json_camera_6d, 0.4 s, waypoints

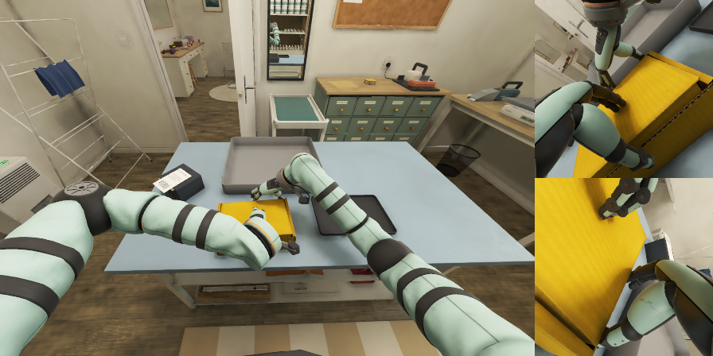R 1 73 646, -3 50 87, -100 3 -5, 77, tips 14 -3 104, 18 87 105, 4 86 105. L -21 152 524, -2 63 77, 10 77 -63, 72, tips 13 1 104, 18 -82 105, 3 -84 105. Base. Head -5 34. Camera 553, 1 -73 -68
{"right": {"position": [0.001, 0.073, 0.646], "rotation": [0.048, 0.868, -0.495, -0.998, 0.028, -0.048], "gripper": 0.077, "thumb": [0.014, -0.003, 0.104], "index": [0.018, 0.087, 0.105], "middle": [0.004, 0.086, 0.105]}, "left": {"position": [-0.021, 0.152, 0.524], "rotation": [0.995, -0.068, 0.079, 0.103, 0.770, -0.629], "gripper": 0.072, "thumb": [0.013, 0.001, 0.104], "index": [0.018, -0.082, 0.105], "middle": [0.003, -0.084, 0.105]}, "base": [0.000, 0.000, 0.000], "head": [-0.088, 0.588]}

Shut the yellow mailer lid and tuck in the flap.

{"right": {"position": [0.000, 0.074, 0.646], "rotation": [0.048, 0.868, -0.494, -0.998, 0.028, -0.048], "gripper": 0.077, "thumb": [0.015, -0.003, 0.104], "index": [0.018, 0.086, 0.105], "middle": [0.004, 0.087, 0.105]}, "left": {"position": [-0.021, 0.166, 0.531], "rotation": [0.994, -0.065, 0.083, 0.103, 0.751, -0.652], "gripper": 0.074, "thumb": [0.013, 0.002, 0.104], "index": [0.018, -0.082, 0.105], "middle": [0.003, -0.081, 0.105]}, "base": [0.000, 0.000, -0.001], "head": [-0.080, 0.606]}
